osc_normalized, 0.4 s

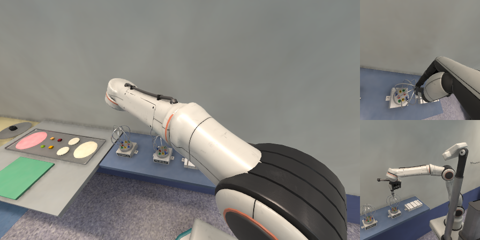R 401 477 253, 0 -1 -100, 96 -28 0, 0, tips 21 56 176, 23 76 179, 9 64 89, -14 61 80, -31 59 73. Base. Camera 19 192 691, 71 31 -63, 40 -92 0

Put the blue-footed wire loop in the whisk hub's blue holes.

[0.013, 0.002, -0.043, 0.000, 0.000, 0.000, 1.00, 0.000, 0.000, 0.000, 0.000, 0.000, 0.000, 0.000, 0.000, 0.000, 0.000, 0.000, 0.000, 0.000, 0.000, 0.000, 0.000, 0.000, 0.000]
